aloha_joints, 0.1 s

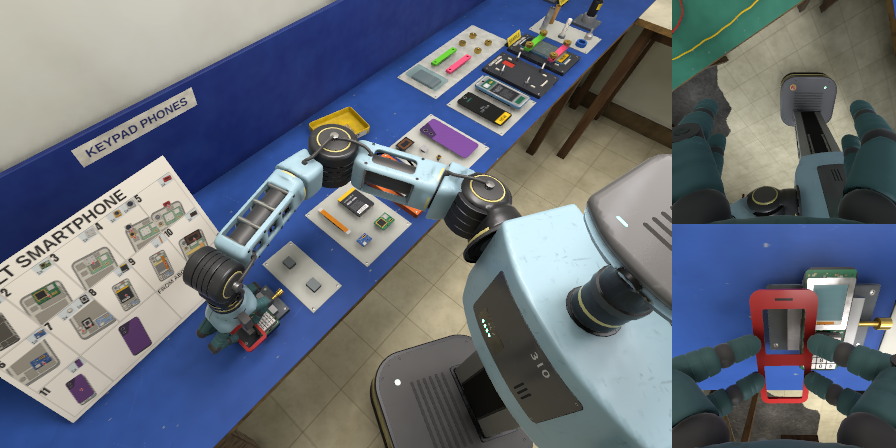R joints 95 44 -92 88 -87 91 15, 530 -213 861, 2 0 -100, -87 -50 -1, 33, tips 19 -24 109, 19 25 110, -19 25 109, -19 -24 109. L joints 157 44 -118 101 -41 105 -39, 363 194 1124, 0 0 -100, 0 -100 0, 112, tips 19 66 131, 19 -66 131, -19 -66 131, -19 66 131. Torso joints 566. Base. Camera 434 82 1600, -17 -53 -83, -96 28 2
[2.744, 0.768, -2.055, 1.759, -0.724, 1.828, -0.673, 1.00, 0.019, 0.066, 0.131, 0.019, -0.066, 0.131, -0.019, -0.066, 0.131, -0.019, 0.066, 0.131, 1.655, 0.763, -1.600, 1.540, -1.526, 1.589, 0.256, 0.30, 0.019, -0.024, 0.109, 0.019, 0.025, 0.110, -0.019, 0.025, 0.109, -0.019, -0.024, 0.109, 0.566, 0.000, 0.000, 0.000]

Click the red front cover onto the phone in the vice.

[2.742, 0.768, -2.056, 1.759, -0.726, 1.827, -0.674, 1.00, 0.019, 0.066, 0.131, 0.019, -0.066, 0.131, -0.019, -0.066, 0.131, -0.019, 0.066, 0.131, 1.635, 0.899, -1.613, 1.670, -1.537, 1.573, 0.250, 0.16, 0.019, -0.006, 0.096, 0.019, -0.001, 0.089, -0.019, -0.001, 0.088, -0.019, 0.002, 0.088, 0.566, 0.000, 0.000, 0.000]
